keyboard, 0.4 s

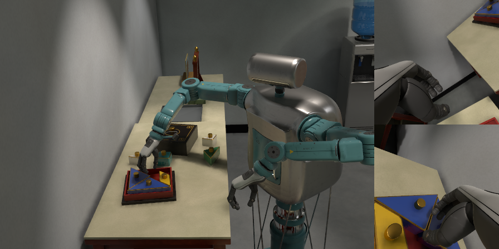R -222 917 1575, 0 100 0, -75 0 -66, 34, tips 15 22 125, 21 71 125, 4 72 126. L 141 806 1119, 0 100 0, 100 0 8, 28, tips 15 -25 124, 21 -68 125, 4 -68 125. Base. Camera 1032, -2 41 91, 100 6 0

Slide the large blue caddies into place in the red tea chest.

R> a58 w8 e9 x1
